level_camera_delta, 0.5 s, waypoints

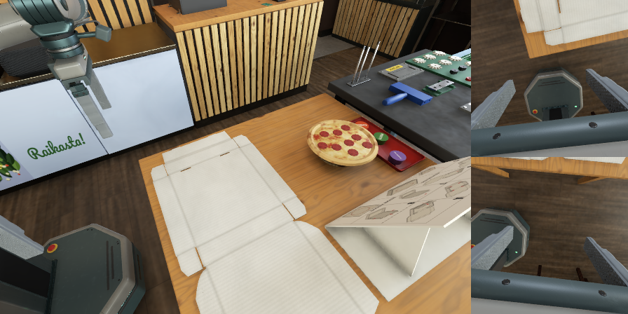R -296 319 68, 0 100 0, 39 0 -92, 128. L -362 336 487, 0 100 0, 39 0 -92, 128. Base. Camera 571, -4 72 69, 100 6 0

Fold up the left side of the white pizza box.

R500500500500500500500 L500500500500500500500 B563632360
